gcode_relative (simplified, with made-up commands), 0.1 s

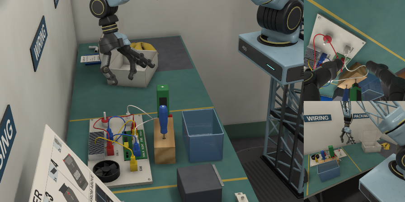R 710 -36 182, -10 30 -95, -95 -31 0, 49, tips 0 -37 176, 30 125 157, 0 35 178, -30 125 157. Base. Camera 1009 1405 893, -24 -84 -49, -95 30 -5

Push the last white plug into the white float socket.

M2
